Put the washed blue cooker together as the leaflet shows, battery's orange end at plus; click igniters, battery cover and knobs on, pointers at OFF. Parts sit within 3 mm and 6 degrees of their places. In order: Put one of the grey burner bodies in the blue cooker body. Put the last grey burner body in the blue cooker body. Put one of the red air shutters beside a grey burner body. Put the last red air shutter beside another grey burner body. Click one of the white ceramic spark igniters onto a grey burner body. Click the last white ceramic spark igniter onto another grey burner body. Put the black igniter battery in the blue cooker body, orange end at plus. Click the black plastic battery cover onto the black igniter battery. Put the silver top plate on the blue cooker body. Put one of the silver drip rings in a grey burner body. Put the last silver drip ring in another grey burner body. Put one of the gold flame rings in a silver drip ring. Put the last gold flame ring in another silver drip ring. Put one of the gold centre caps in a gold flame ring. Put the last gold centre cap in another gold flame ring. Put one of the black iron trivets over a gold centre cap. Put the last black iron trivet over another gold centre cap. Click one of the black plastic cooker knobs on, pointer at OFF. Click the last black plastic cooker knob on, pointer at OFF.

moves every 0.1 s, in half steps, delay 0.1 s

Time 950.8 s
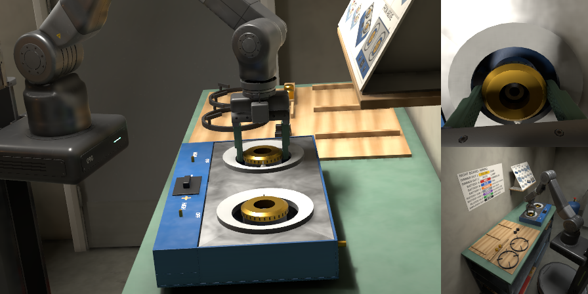C519 R506627589499600499600501495078e458501631

hold
R498498501500500500510
R498498501500500500505
hold
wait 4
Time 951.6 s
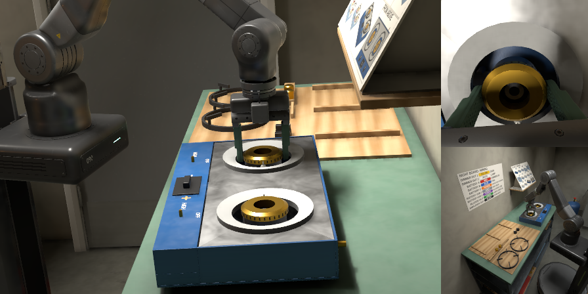C519 R507627589499600499600501495078e458501631

hold
hold
hold
R499486503
R499474503
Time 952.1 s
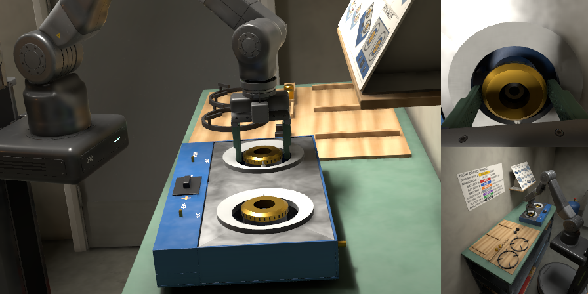C519 R506627589499600499600501495083e458501631

R499468507
R501470515500498500500
R507474541500492500500
R511480568500486500460
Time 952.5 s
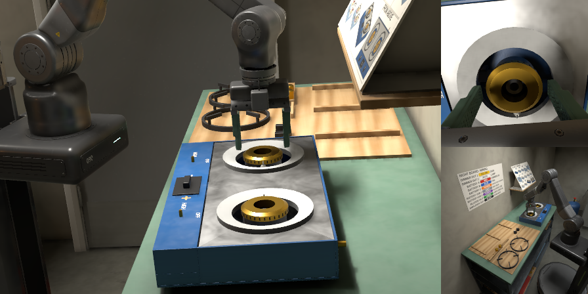C519 R507621591499600499600501496083e455498633

R514486591500482500460
R516490604500480500460
R519492609500480500500
R519494609502480499500
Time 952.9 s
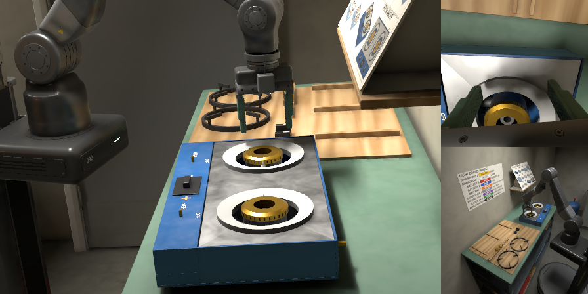C519 R510618611499600499600501510075e454495643

R518494607502480499474
R518494607502480499500
R519496609503478501500
R519498609501478502500
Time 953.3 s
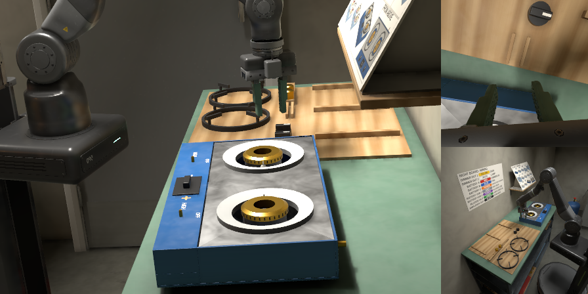C519 R515617634500600499597501524041e454492655

R518498607500480500500
R518498607502480499500
R518498607502480499500
R518500607502480499500
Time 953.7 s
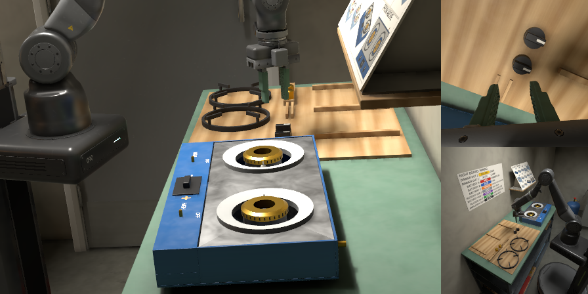C519 R519617657499600499592501539038e454493667

R518500607502480499500
R518500607502480499500
R518500607502478499500
R517504606502478499500
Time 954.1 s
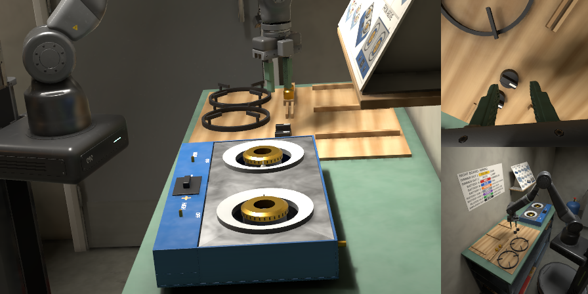C519 R523617680500600499585501552038e455495678

R517504606502480499500
R518506607502480499500
R518508607500480500500
R517512606500480500500
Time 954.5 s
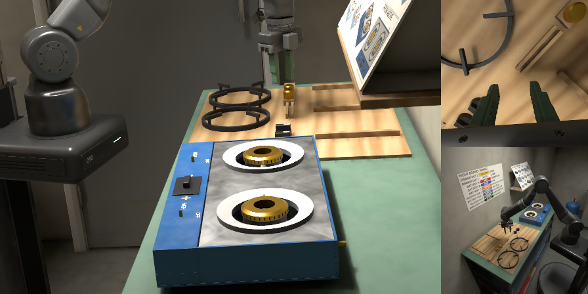C519 R527619703500600499576501565038e457499690

R516516604502480499500
R517522601502480499500
R514530587502482499500
R511534566502486499500
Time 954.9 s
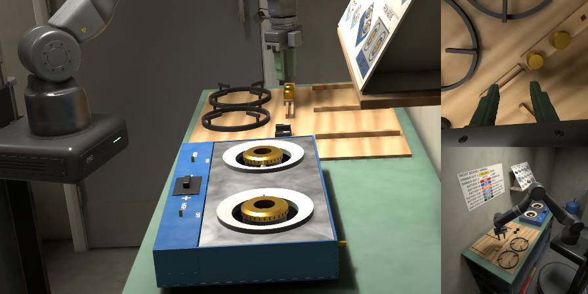C519 R531623725500600499566501575038e460507702

R506532539502492499500
R501526520
R499514507
hold
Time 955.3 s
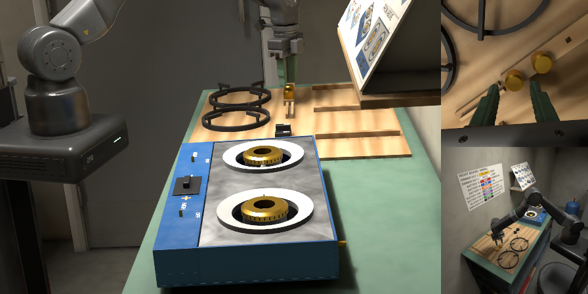C519 R532630733500600500562500579038e463514708

hold
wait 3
R496496496
hold
hold
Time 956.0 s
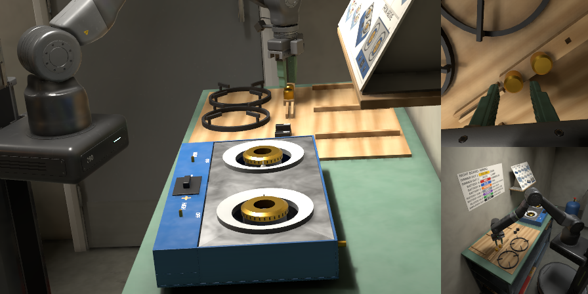C519 R532630733500600500562500579038e463514709

hold
R499510498
R499522498
R499528498
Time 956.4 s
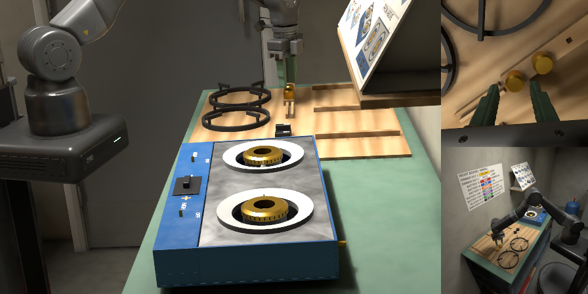C519 R532631733500600500562500579038e463514709

R498524501
R497514499
hold
hold
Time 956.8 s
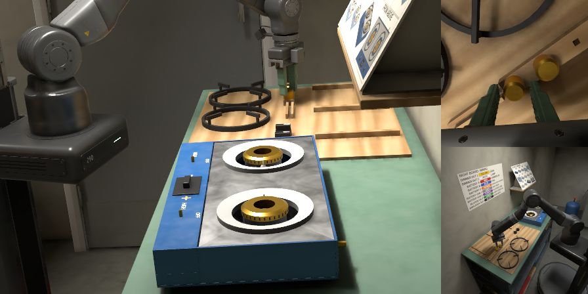C519 R532636733500600500562500579038e465517710

R497498499500498500462
hold
hold
hold
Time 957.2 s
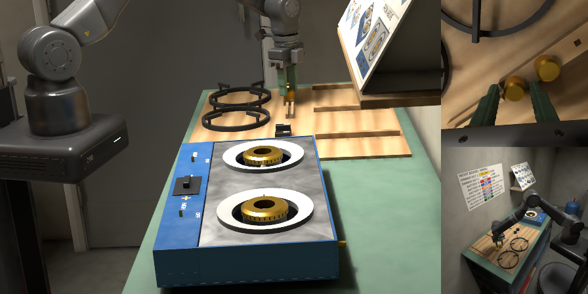C519 R532636733500600500561500579038e465517710

hold
hold
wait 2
R499484498
R499470498
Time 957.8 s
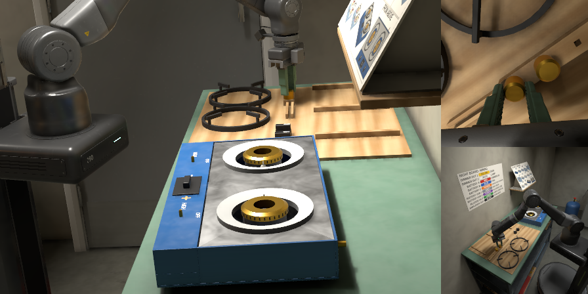C519 R532636733500600500561500579026e465517710

R496456493
R496448482
R494440461
R489440438
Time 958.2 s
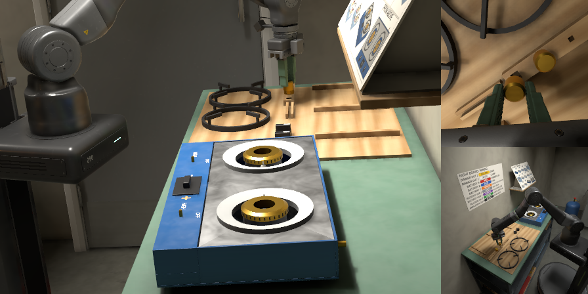C519 R532628731500600500561500579026e463512707

R486446418
R483456403
R481464395
R481470394
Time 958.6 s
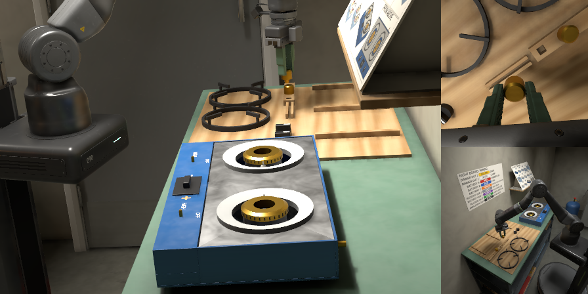C519 R530617715500600500561500579026e458502697

R481476391
R481480391
R481484391
R481486389
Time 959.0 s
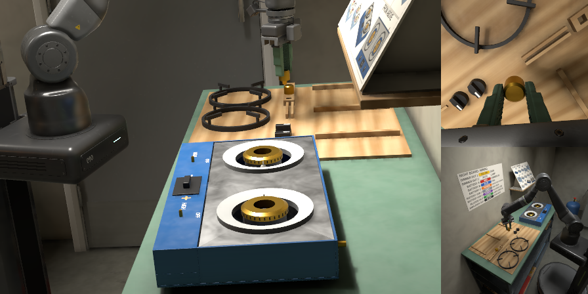C519 R526612692500600500561500579026e454495685

R482488388
R482488388
R481492389
R481492389
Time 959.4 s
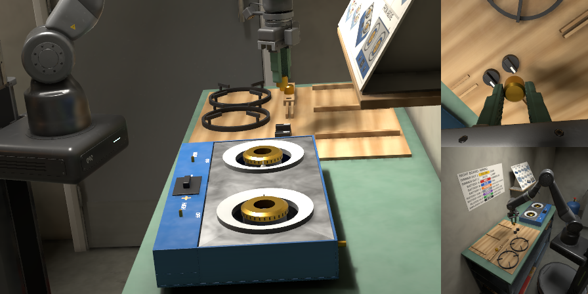C519 R523610669500600500561500579026e452492673

R481494391
R481494391
R481496389
R481496389
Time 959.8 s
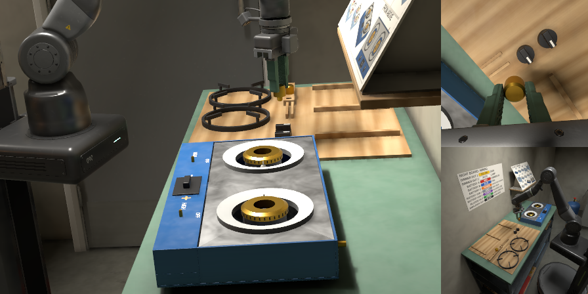C519 R520609645500600500561500579026e451490662

R482498388
R483498390
R483498390
R481498391
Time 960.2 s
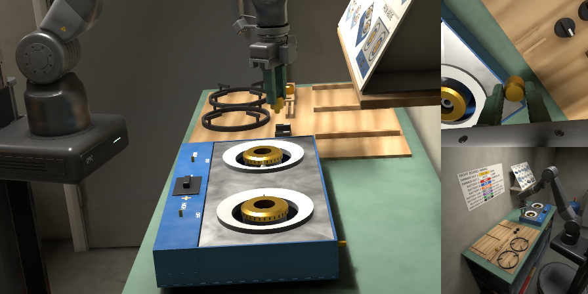C519 R517609621500600500561500579026e451491651

R481498391
R481500391
R483498390
R483498390
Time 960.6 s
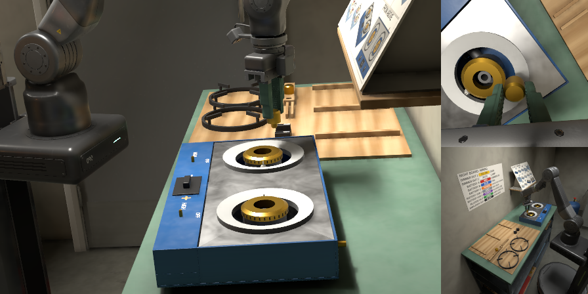C519 R513609598500600500561500579026e452494639

R481500391
R481500391
R481500391
R482502393
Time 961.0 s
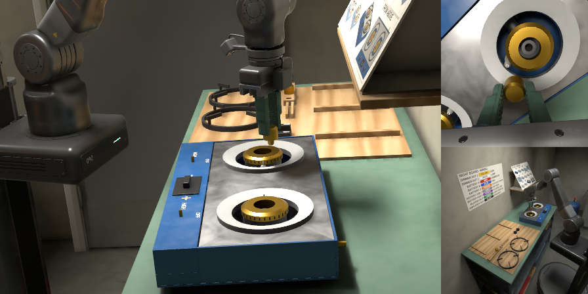C519 R510609574500600500561500579026e453499627

R484504392
R482506393
R482508393
R483512394
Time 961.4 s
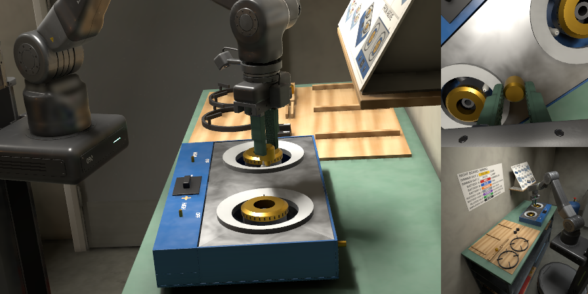C519 R507610551500600500561500579026e454508613

R484518405
R488522421
R492522448
R496520473
